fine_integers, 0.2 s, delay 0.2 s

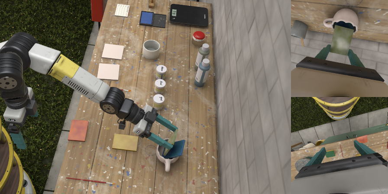R 506 -84 295, 0 0 -100, 0 100 0, 110. L 973 48 141, 87 -17 -46, 19 98 0, 69. Camera 861 -637 1211, 0 63 -78, 99 10 7
50577,-8437,29492,-7,-31397,9,11000,97283,4835,14058,1968,20366,-1253,6942

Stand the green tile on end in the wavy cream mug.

50556,-8429,29500,-7,-31407,10,11000,97544,4827,11284,2054,20652,-1142,6020
